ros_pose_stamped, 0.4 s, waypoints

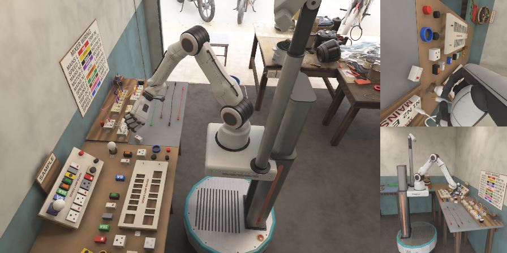R 642 -121 119, 81 8 -59, -23 95 -19, 0, tips 24 54 154, 29 79 157, 9 64 89, -14 61 80, -31 60 72. Base. Camera 186 869 1132, 7 -70 -71, -100 -9 0
pose: {position: {x: 0.6424, y: -0.1214, z: 0.1185}, orientation: {x: -0.149, y: 0.878, z: -0.030, w: 0.453}}
gripper: {position: 0.0000}
thumb: {thumb_x: 0.0240, thumb_y: 0.0537, thumb_z: 0.1536}
index: {index_x: 0.0288, index_y: 0.0788, index_z: 0.1566}
middle: {middle_x: 0.0091, middle_y: 0.0636, middle_z: 0.0891}
ring: {ring_x: -0.0144, ring_y: 0.0612, ring_z: 0.0796}
little: {little_x: -0.0315, little_y: 0.0598, little_z: 0.0721}
base: {forward: 0.0000, left: 0.0000, turn_left: 0.000}

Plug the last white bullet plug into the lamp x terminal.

pose: {position: {x: 0.6908, y: -0.1127, z: 0.1265}, orientation: {x: 0.046, y: 0.869, z: -0.139, w: 0.473}}
thumb: {thumb_x: 0.0262, thumb_y: 0.0663, thumb_z: 0.1476}
index: {index_x: 0.0292, index_y: 0.0651, index_z: 0.1491}
middle: {middle_x: 0.0091, middle_y: 0.0632, middle_z: 0.0895}
ring: {ring_x: -0.0150, ring_y: 0.0608, ring_z: 0.0800}
little: {little_x: -0.0309, little_y: 0.0598, little_z: 0.0720}
base: {forward: -0.0001, left: 0.0000, turn_left: 0.000}
